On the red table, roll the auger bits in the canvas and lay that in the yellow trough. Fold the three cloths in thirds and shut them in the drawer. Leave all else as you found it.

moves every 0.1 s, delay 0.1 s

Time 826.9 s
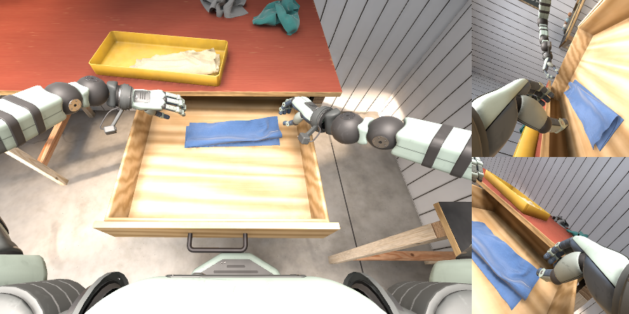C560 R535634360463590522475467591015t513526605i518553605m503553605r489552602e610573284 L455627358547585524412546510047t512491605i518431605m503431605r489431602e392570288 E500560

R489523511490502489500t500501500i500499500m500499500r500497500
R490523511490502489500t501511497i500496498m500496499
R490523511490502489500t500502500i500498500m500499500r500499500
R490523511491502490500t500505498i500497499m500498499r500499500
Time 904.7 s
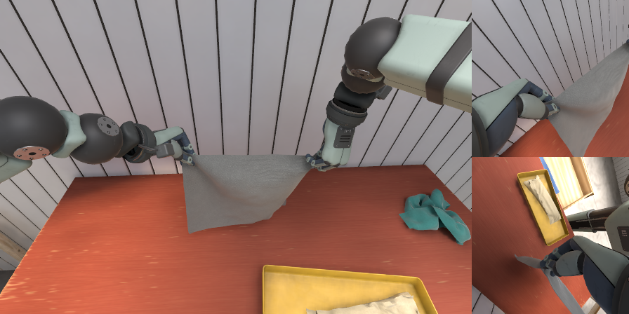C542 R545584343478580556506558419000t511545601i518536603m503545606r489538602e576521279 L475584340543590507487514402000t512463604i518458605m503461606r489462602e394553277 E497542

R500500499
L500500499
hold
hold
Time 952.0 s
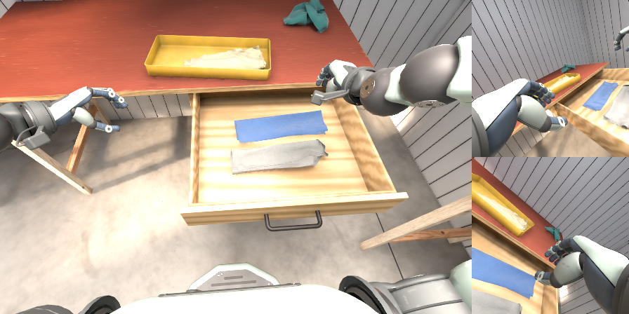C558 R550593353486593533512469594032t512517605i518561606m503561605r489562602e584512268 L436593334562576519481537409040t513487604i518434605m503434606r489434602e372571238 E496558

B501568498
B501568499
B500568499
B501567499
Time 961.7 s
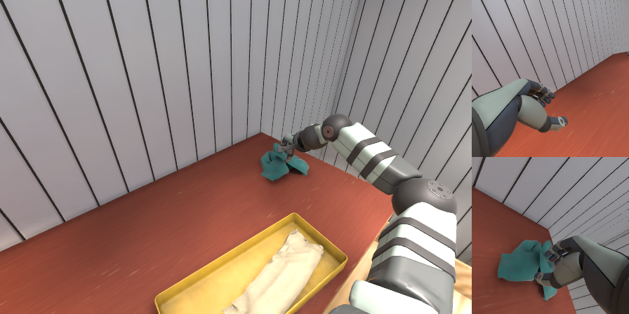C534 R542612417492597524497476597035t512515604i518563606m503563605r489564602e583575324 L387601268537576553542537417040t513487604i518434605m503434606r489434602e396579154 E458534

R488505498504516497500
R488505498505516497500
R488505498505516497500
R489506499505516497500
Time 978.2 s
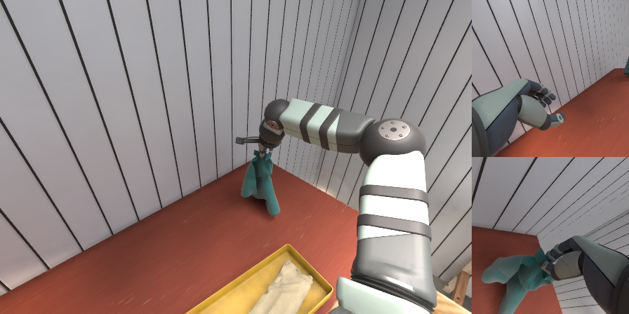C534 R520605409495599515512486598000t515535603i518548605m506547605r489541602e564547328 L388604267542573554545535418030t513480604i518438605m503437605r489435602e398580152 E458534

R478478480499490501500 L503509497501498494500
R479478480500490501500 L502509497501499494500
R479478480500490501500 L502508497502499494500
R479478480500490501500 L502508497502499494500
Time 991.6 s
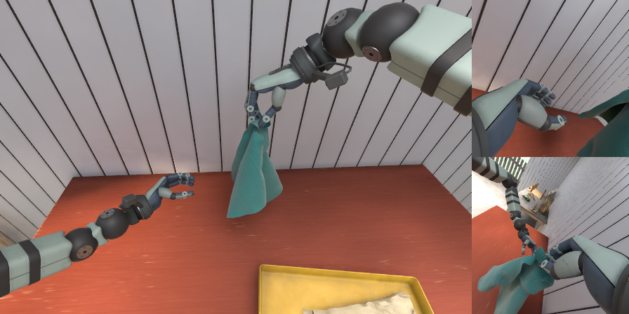C542 R512564347482598487404486526000t519535603i518548605m506545604r489541602e580530286 L467620353599509513513500401036t513485604i518436606m503437605r489436602e386589271 E497542

hold
hold
hold
L504500500
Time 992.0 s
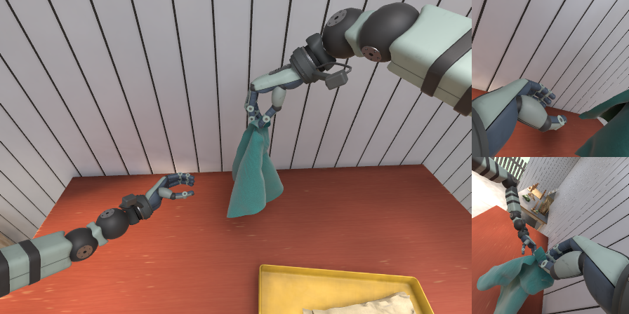C542 R512564347482598487404486526000t519535603i518548605m506545604r489541602e580530286 L467620353599509513513500401036t513485604i518436606m503437605r489436602e386589271 E497542

L509500501500501500500
L513500503500503500500
L516499505500504500500
L517499506500504500500
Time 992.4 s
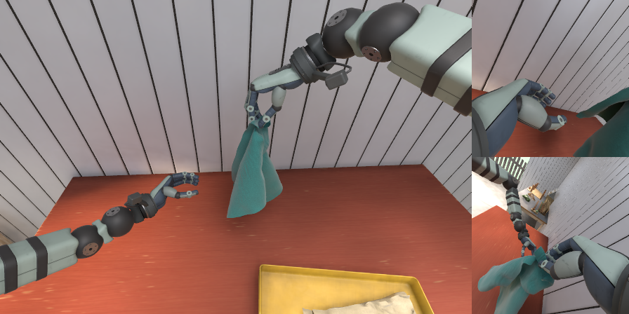C542 R512564347482598487404486526000t519535603i518548605m506545604r489541602e580530286 L472621354599509509509500400036t513485604i518436606m503437605r489436602e388590275 E497542

L517500505500503500500
L517500505500503500500
L517500504500503500500
L517499504500503500500
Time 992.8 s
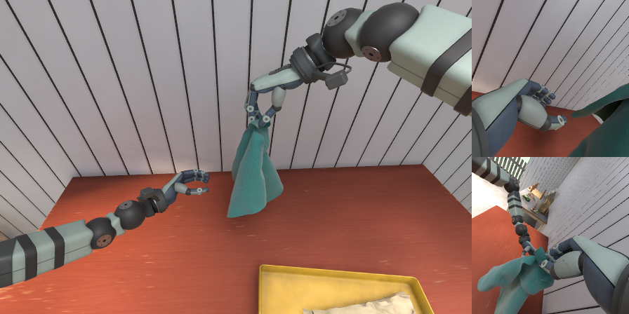C542 R512564347482598487404486526000t519535603i518548605m506545604r489541602e580529286 L479621356600509505505500400036t513485604i518436606m503437605r489436602e393590280 E497542

L517499504500503500500
L518499504500503500500
R500500499 L518500503500503500500
L518501501
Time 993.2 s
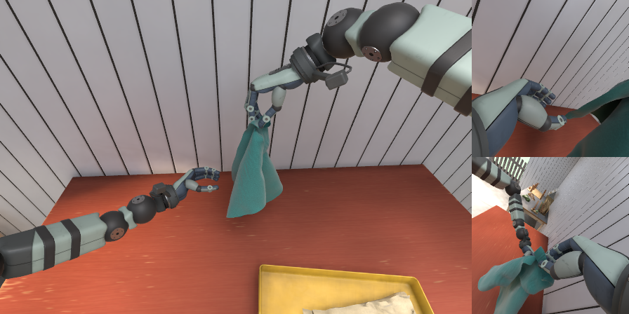C542 R512564347482598487404486526000t519535603i518548605m506545604r489541602e580529286 L486621358600509500500500400036t513485604i518436606m503437605r489436602e397591284 E497542

L518501500500501500500
L518500499500501500500e510505507
L518500498500501500500e511507507
L518501498500501500500
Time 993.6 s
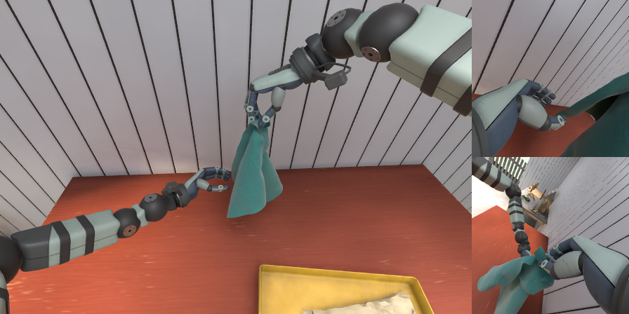C542 R512564347482598487404486526000t519535603i518548605m506545604r489541602e580530286 L493622359600509498498500400036t513485604i518436606m503437605r489436602e401593287 E497542

L517501498500501500500
L516500499500501500500
L514500499500501500500
L511500498
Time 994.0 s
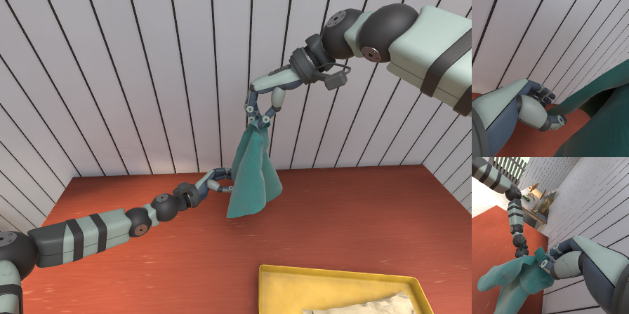C542 R512564347482597487404486526000t519535603i518548605m506545604r489541602e580530286 L500622359600508497497500400036t513485604i518436606m503437605r489436602e405594290 E497542

L509500498
hold
hold
hold
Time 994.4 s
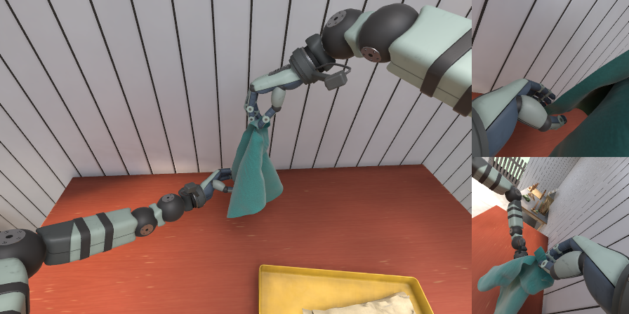C542 R512564347482597487404486526000t519535603i518548605m506545604r489541602e580530286 L502623358600508497497499400036t513485604i518436606m503437605r489436602e407594291 E497542

hold
Lt500498500i500503500m500501500r500502500
Lt500495500i500506500m500505500r500505500
Lt500495500i500506500r500505500
Lt500495500i500506500m500505500r500505500
Lt500496500i500506500m500505500r500505500
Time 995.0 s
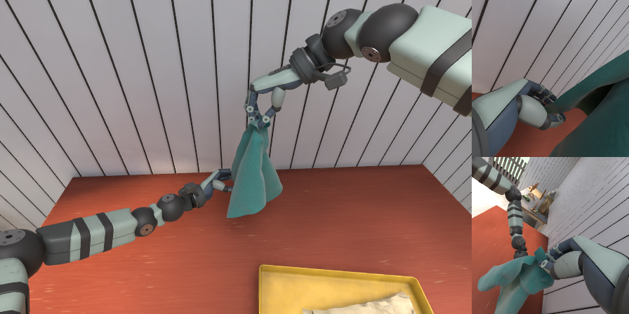C542 R512564347482597487404486526000t519535603i518548605m506545604r489541602e580530286 L502622358600508497497500400025t513480604i518442606m503441605r489441602e407594291 E497542

Lt500496500i500506500m500505500r500505500
Lt500496500i500507500m500505500r500505500
Lt500496500i500507500m500505500r500505500
Lt500496500i500507499m500505500r500505500
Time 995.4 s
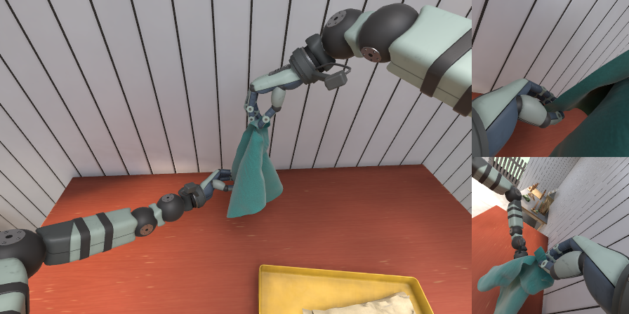C542 R512564347482597487404486526000t519535603i518548605m506545604r489541602e580530286 L502622358600508497497500400014t513476605i518450606m503447605r489447602e407594291 E497542

Lt500495500i500507499m500505500r500505500
Lt500495500i500506500m500505500r500505500
Lt500495500i500505500m500505500r500505500
Lt500495500i500505499m500505500r500505500
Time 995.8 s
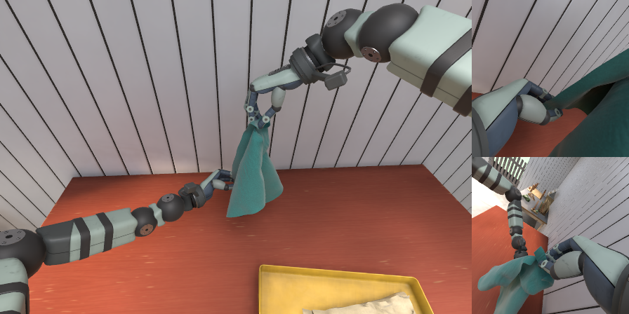C542 R512564347482597487404486526000t519535603i518548605m506544604r489541602e580530286 L502622358600508497497500400002t513470605i518457606m503453605r489453602e407594291 E497542

Lt500495500i500505498m500505500r500505500
Lt500494500m500505500r500506500
Lt500493500m500505500r500506500
Lt500492499m500505500
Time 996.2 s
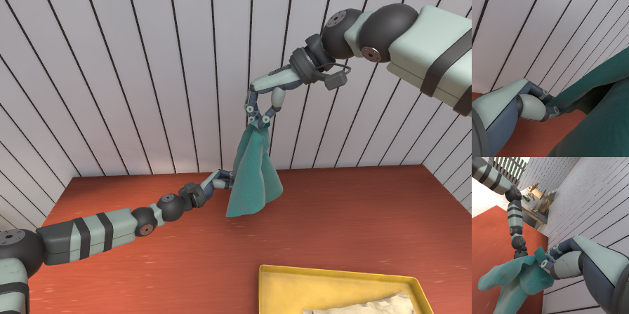C542 R512564347482597487404486526000t519535603i518548605m506544604r489541602e580530286 L502622358600508497497500400000t512468606i518458605m503458606r489459603e407594291 E497542

Lt501487496i499505499m500504498
Lt503471487i498514494m501509495
Lt506459475i497522488m502513491
Lt507457472i497524486m502515491
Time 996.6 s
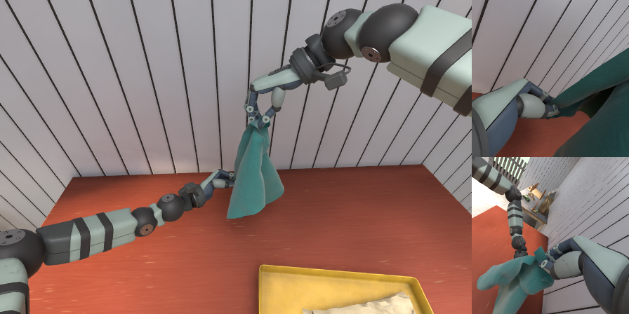C542 R512564347482597487404486526000t519535603i518548605m506545604r489541602e580530286 L502622358600508497497500400000t512465605i517459605m502459606r489462602e407594291 E497542

hold
hold
hold
hold
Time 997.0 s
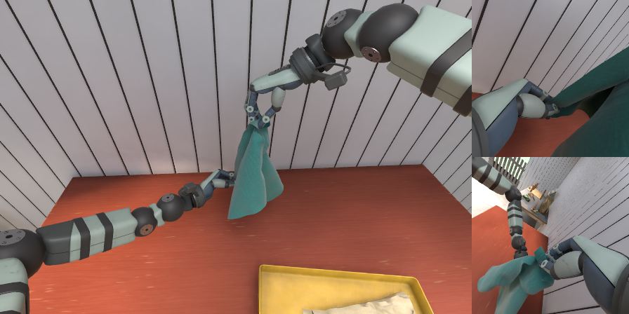C542 R512564347482597487404486526000t519535603i518548605m506545604r489541602e580530286 L502622358600508497497500400000t512464605i518459605m504459606r489462602e407594291 E497542

hold
hold
hold
hold
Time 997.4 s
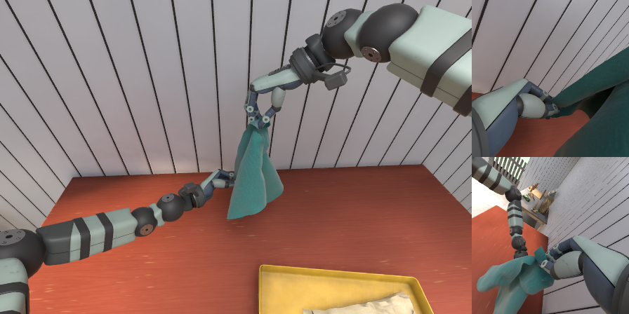C542 R512564347482597487404486526000t519535603i518548605m506545604r489541602e580530286 L502622358600508497497500400000t512464605i518459605m504459606r489462602e407594291 E497542

hold
hold
hold
hold
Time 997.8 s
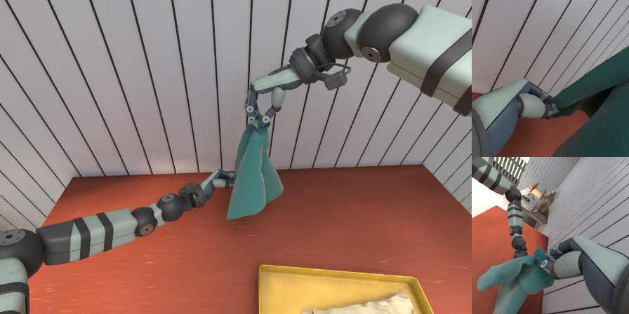C542 R512564347482597487404486526000t519535603i518548605m506545604r489541602e580530286 L502622358600508497497500400000t512464605i518459605m504459606r489462602e407594291 E497542

hold
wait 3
R502501498500503500500 L496497497501500503500
R504502498500506500500 L491496495501500506500
R505503498500508500500 L488495494501500507500
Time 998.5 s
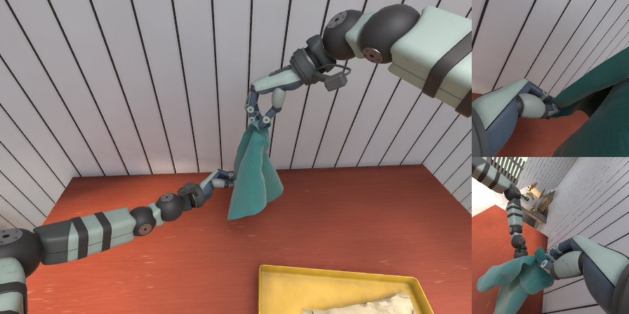C542 R513565347482597487406486530000t519535603i518548605m506545604r489541602e581530285 L501622358599512497497500400000t512464605i518459605m504459606r489462602e405592290 E497542

R505503498500508500500 L488495493501499507500
R505504499500508500500 L488495494501499507500
R504504499499508501500 L489495494502500507500
R504504499499508501500 L489495495502500507500
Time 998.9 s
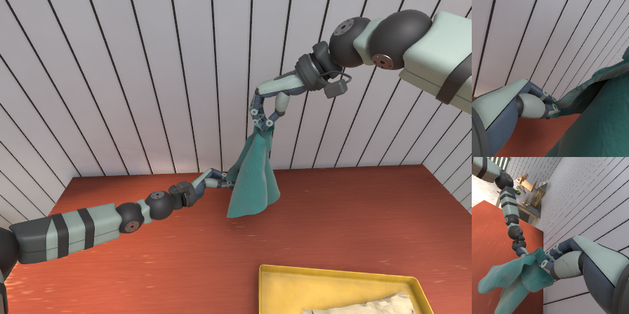C542 R515567347480597489410486541000t519535603i518548605m506545604r489541602e585530283 L496620356598522498497502400000t512464605i518459605m504459606r489462602e400586288 E497542

R505504499500508500500 L489495494501499507500
R505503499500508500500 L489494494501499507500
R505503498500509500500 L489495494501499507500
R504503498500508500500 L489495494501500507500
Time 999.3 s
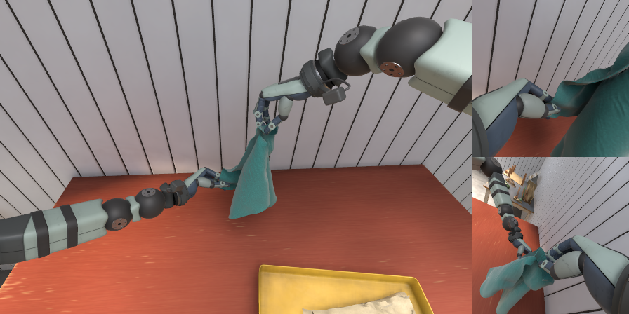C542 R516568347478597491415486551000t518535603i518548605m506545604r489541602e588530281 L491619354595532500499503400000t512464605i518459605m504459606r489462602e396581285 E497542

R505504499499508500500 L489495494501500507500
R505504499499508500500e506505500 L489495494501500507500
R505504499500508501500e506505500 L489496495501499507500
R505504499500508501500e505503499 L489495495502499507500
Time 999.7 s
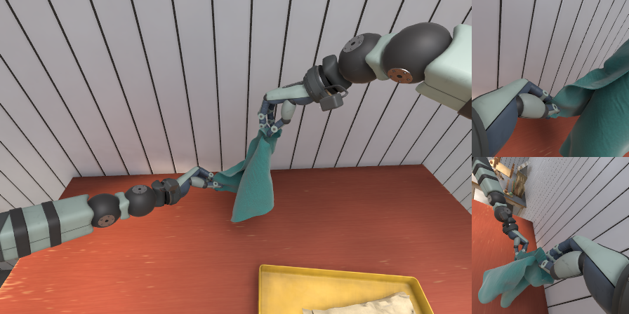C542 R518570347477597493422486561000t518535603i518548605m506545604r489541602e591531280 L486617352591541501499504400000t512464605i518459605m504459606r489462602e393576282 E497542

R505503498499508500500e504501498 L490494494502500508500
R505503498499508500500e504501498 L492489494502500509500
R504503497500508501500 L493483495502500509500
R505503497500509501500 L495481495502501509500
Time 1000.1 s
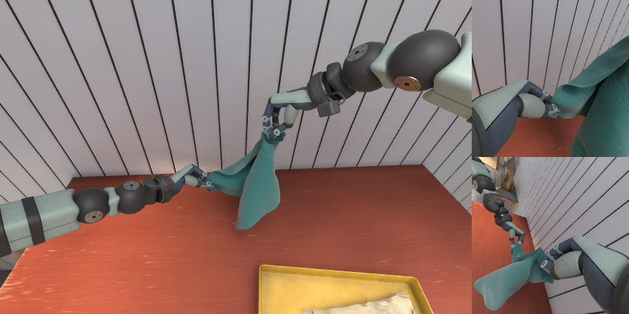C542 R520572347475597495430486570000t518535603i518548605m506545604r489541602e594532278 L482614350586551502499507400000t512464605i518459605m504459606r489462602e391570279 E497542

R506503497500509500500 L495480495501501510500
R506503498500508500500 L495480494501501510500e499485495
R505503498500508501500 L495480495502501510500e499486495
R505503498500508501500 L495481495502501510500e501483496
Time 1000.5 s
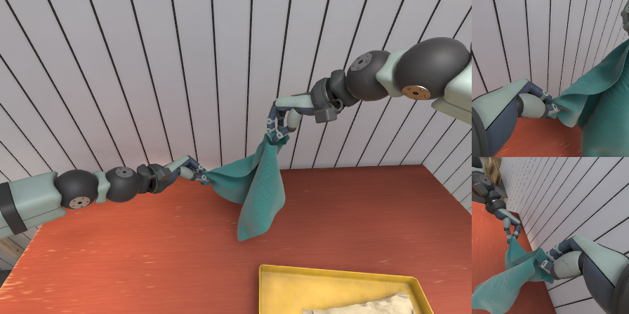C542 R522573347474597498439485578000t518535603i518548605m506545605r489541602e596532276 L480606349578563502496508400000t512463605i518459605m504459606r489462602e390563276 E497542

R505502497500508500500 L495480495502501509500e503480496
R505503497500508500500 L495480494502500509500
R505503497499509501500 L495481495502500510500
R505503498499509501500 L495480495502501510500
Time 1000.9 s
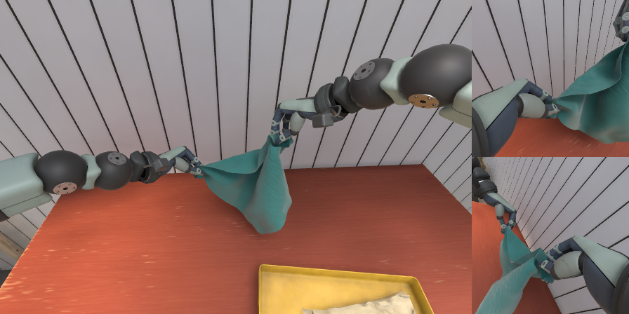C542 R524575347473596500449485585000t518535603i518548605m506545605r489541602e597532274 L477598347569572504495511401000t512463605i518459605m504459606r489462602e391555274 E497542

R505503498500508501500 L495480495502501510500
R505503498500508500500 L495481495502501510500
R505503497500508500500 L496481494502501510500
R505503497500508501500 L496481495502501510500
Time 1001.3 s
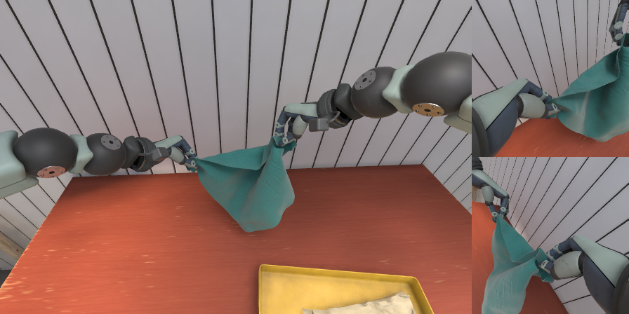C542 R526576346473596503459486590000t518535603i518548605m506545605r489541602e598532273 L475591345558581505491512401000t512463605i518459605m504459606r489462602e393547272 E497542

R505503497500509501500 L495481495502501510500
R505502498500509501500 L495481495502501510500
R505502497500508500500 L495480495502500509500
R505503497499508500500 L495481495502500509500
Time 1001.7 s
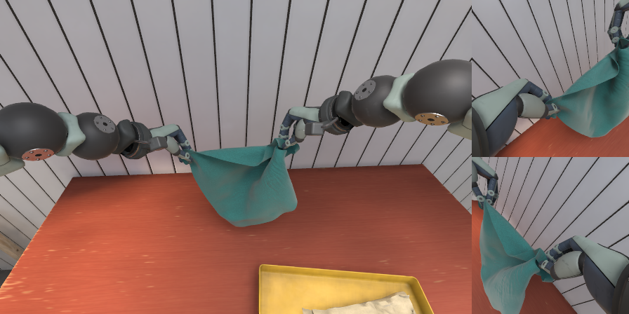C542 R528578346472596506471485595000t518535603i518548605m506545605r489541602e599532271 L472583344547588507489514402000t512463605i518459605m504459606r489462602e396540269 E497542

R504503497499508501500 L495482494502501509500
R503502498 L497489496501501506500
R501500499500502500500 L499495498
hold
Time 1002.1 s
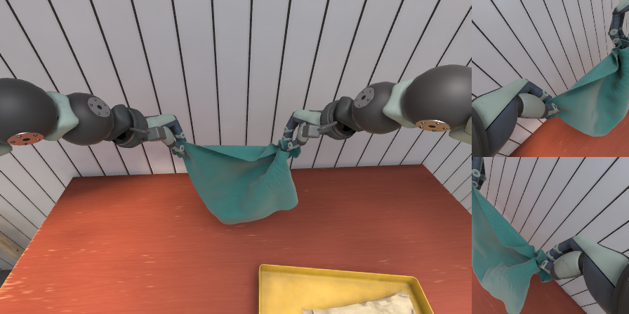C542 R529579346472596507478486597000t518535603i518548605m506545605r489541602e599531271 L471579343539592508487514402000t512463605i518459605m504459606r489462602e398536268 E497542

hold
hold
hold
hold
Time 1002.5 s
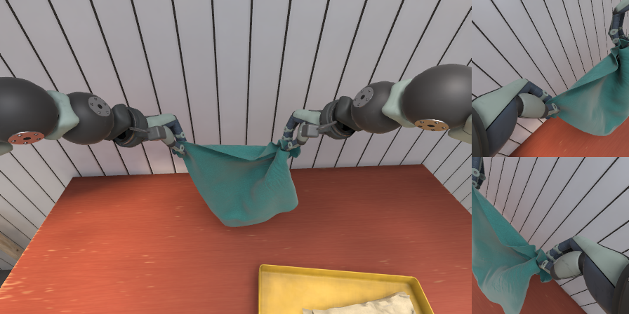C542 R529579346472596507478486597000t518535603i518548605m506545605r489541602e599531271 L471579343539592508487514402000t512463605i518459605m504459606r489462602e398536268 E497542

hold
hold
R500500498
R499500498
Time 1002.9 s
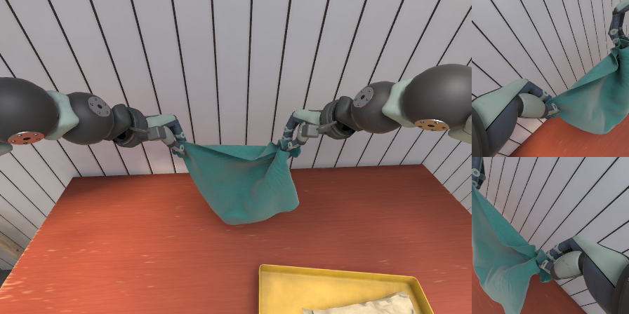C542 R529579346472596507478486597000t518535603i518548605m506545605r489541602e599531271 L471579343539592508487514402000t512463605i518459605m504459606r489462602e398536268 E497542

hold
hold
hold
hold
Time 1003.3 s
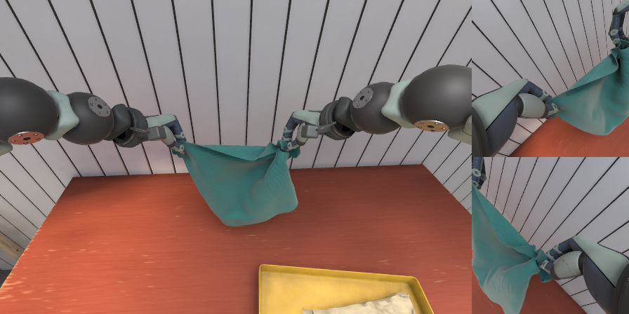C542 R529579345472596507478486597000t518535603i518548605m506545605r489541602e599531271 L471579343539592508487514402000t512463605i518459605m504459606r489462602e398536268 E497542

hold
hold
hold
hold
R499505498500501503500 L503496501500498503500
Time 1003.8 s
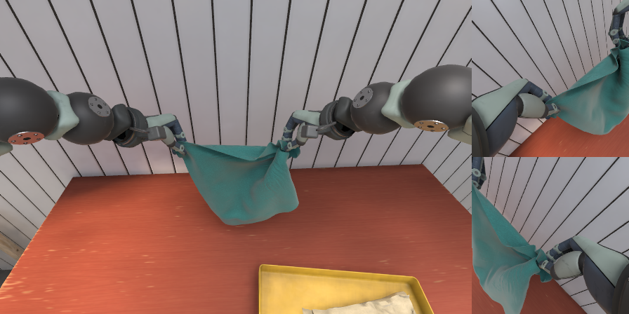C542 R529579345472596507478486597000t518535603i518548605m506545605r489541602e599531271 L471579343539592508487514402000t512463605i518459605m504459606r489462602e398536268 E497542

R498511496499502506500 L505493503500496506500
R499514496499503508500 L508491504500495508500
R500514496499503508500 L509491504500495507500e522486508
R499514496499503508500 L508491503500495507500e523488508
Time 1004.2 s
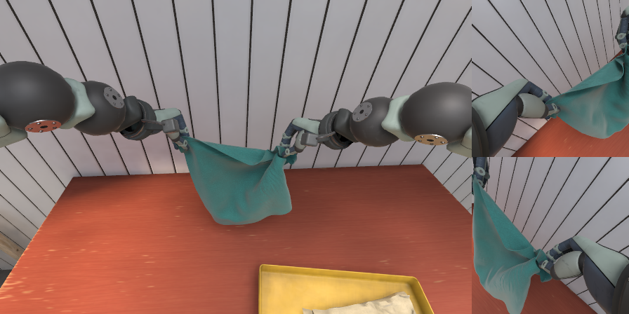C542 R528584345463593507483485597000t518535603i518548605m506545605r489541602e602535272 L473576345530595510492513401000t512463605i518458605m504459606r489462602e405530270 E497542

R497514495499503508500 L507491503499495507500
R496514495499503508500 L506491503499495507500
R497514495499503508500 L506491504500495507500
R497514496499503508500 L507492504500495507500
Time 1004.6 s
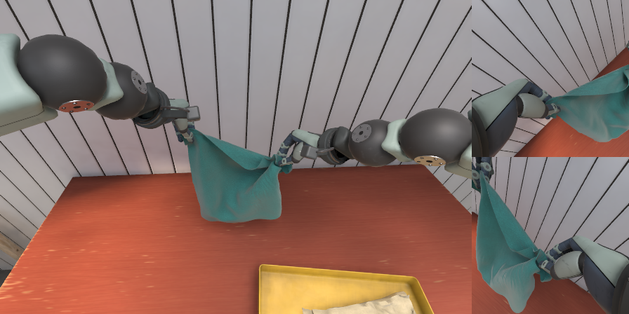C542 R526590343453588508489486598000t518535603i518548605m506545605r489541602e606540272 L476572347520597510498511401000t512463605i518458605m504460606r489462602e416524272 E497542

R497514496499502508500 L508492504500495507500
R497514496499503508500 L507492504500495507500
R496514495499503508500 L506492503500495507500
R493513494500504509500 L506492502499495508500
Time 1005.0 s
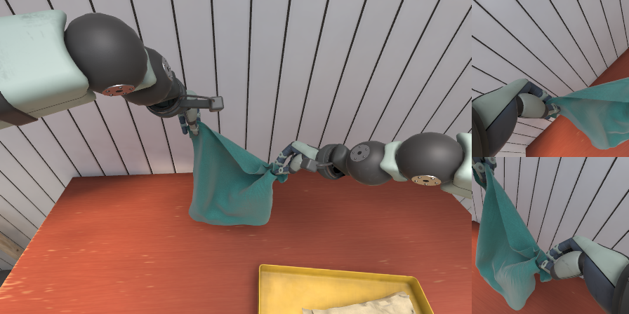C542 R525596342443582509495486599000t518535603i518548605m506546605r489541602e608546273 L478569349509599511504511401000t512463605i518458605m504460606r489462602e426520273 E497542

R489513493500504510500 L506493501499495508500m501513492
R487513492500505510500 L506495500499495508500
R486513493500505510500 L506495500499495508500
R486513493500504510500 L506495500499495508500
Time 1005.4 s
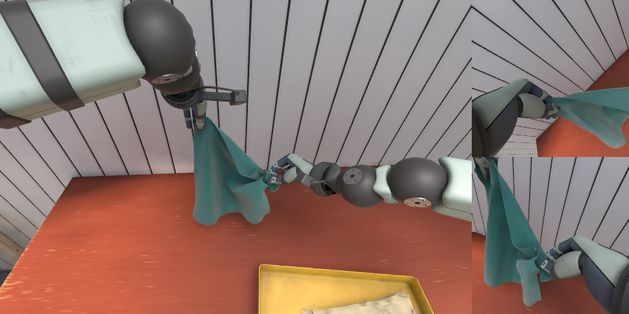C542 R520601340433573513504486599000t518535603i518548605m506546605r489541602e609550276 L481567350497600509510510401000t513463605i518458605m503460605r489462602e439517273 E497542

R486513493499504510500 L506495500499495508500
R486513492499505510500 L505495500499495508500e533497497
R485514492500505510500 L505495500499495508500e534498495
R486514492500505510500 L505494500500495508500e535501495
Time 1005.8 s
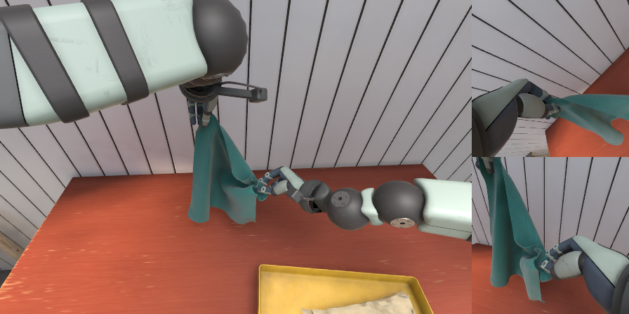C542 R514607337424563517512488599000t518535603i518548605m506546605r489541602e608556280 L483565351485599507516510402000t513463605i518458605m503460605r489462602e452516271 E497542

R486514492500504510500 L506495500499495508500e536505496
R486513493500504510500 L506495500499495508500e537508497
R486513493500505510500 L506495500499496507500e535509498
R491508495 L503496499500498505500
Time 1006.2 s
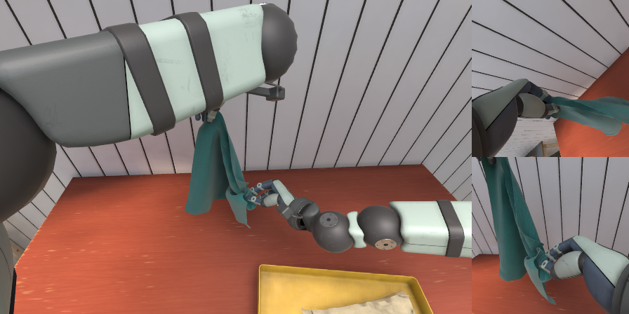C542 R508612335417551522520491597000t517535603i518548605m506546605r489541602e606564286 L486563351474596504521510403000t513463605i518458606m503460605r489462602e467518270 E497542

R496502497500501502500
hold
hold
R499500499
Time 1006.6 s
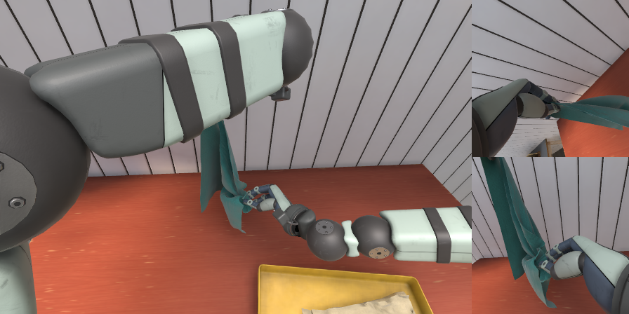C542 R507613335416550523521491597000t517535603i518548605m506546605r489541602e606566286 L486563351472596505521511403000t513463605i518458606m503460605r489462602e469519269 E497542

hold
hold
hold
hold
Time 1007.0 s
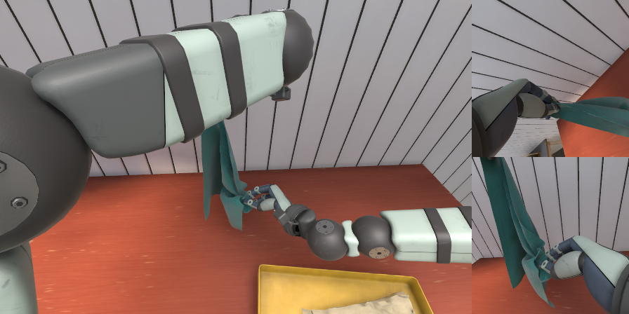C542 R507613335416550523521491597000t517535603i518548605m506546605r489541602e606566286 L486563351472596505521511403000t513463605i518458606m503460605r489462602e468519269 E497542

L497499498
hold
hold
Rt501532480i498477488
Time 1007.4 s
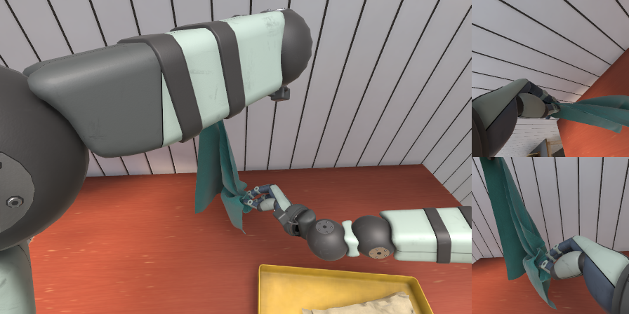C542 R507613335416550523521491597000t517535603i518548605m506546605r489541602e606566286 L486563351472596505521511403000t513463605i518458606m503460605r489462602e468519269 E497542

Rt498518490i498488494m497497497r500508501
Rt496494500i500506499m497511500r500518501
Rt496479502i500515500m499514501r499524501
Rt496476502i501518500m499518500r501516499
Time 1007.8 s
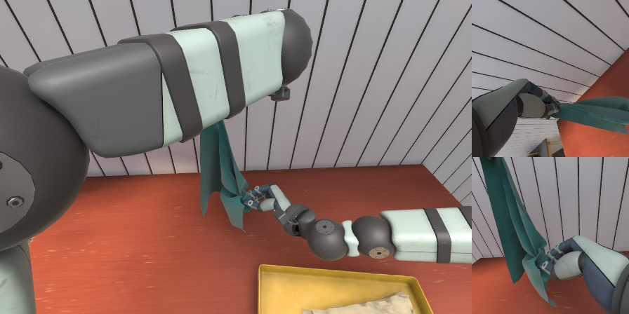C542 R507613335416550523521491597010t514531603i517552605m504554605r489556603e606566286 L486563351472596505521511403000t513463605i518458606m503460605r489462602e468519269 E497542

Rt498481501r501509499
Rt499493500i500505500m499506500
Rt500499500
hold
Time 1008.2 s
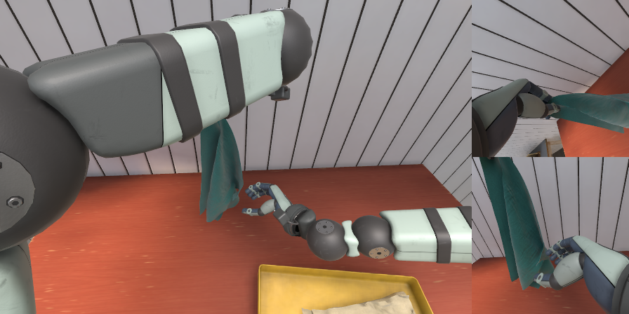C542 R507613335416550523521491597039t512513604i518565605m503565605r490565602e606566286 L486563351472596505521511403000t513463605i518458606m503460605r489462602e468519269 E497542

hold
hold
hold
hold
